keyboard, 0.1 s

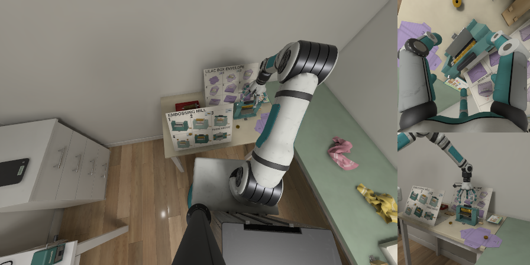R 368 723 619, 0 100 0, 1 0 100, 133, tips 0 -74 147, 71 -23 147, 44 61 147, -44 61 147, -71 -23 147. Base. Camera 921, 0 90 44, 100 0 0

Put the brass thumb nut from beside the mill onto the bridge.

> s5 e3 x15 thumb 0 2 0 index -4 1 0 middle -3 -2 0 ring 2 -2 0 little 4 2 0
